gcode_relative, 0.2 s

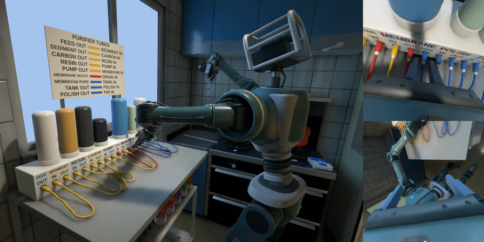R 451 -70 437, -32 65 -69, 35 -60 -72, 110. L 617 314 61, 56 25 -79, 41 -91 0, 26. Base. Camera -293 778 431, 74 -64 -22, -65 -76 4

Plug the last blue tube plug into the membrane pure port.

T2 G91 G1 X-30.3 Y-8.8 Z28.6 A-0.9 B2.1 C0.0 S26.4
